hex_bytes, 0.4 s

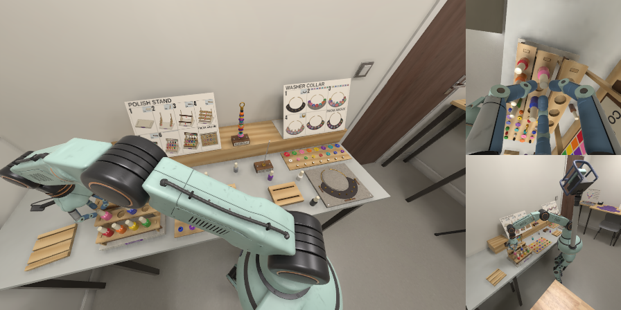R -511 572 232, 0 100 0, 1 0 100, 23, tips 0 -20 146, 17 9 145, -17 9 145. Base. Head -43 49. Camera 1557, 0 75 66, 100 0 0

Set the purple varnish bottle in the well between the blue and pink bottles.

47B8CA712800800800CBE8007F080881D8118127EA81680D800800800800800
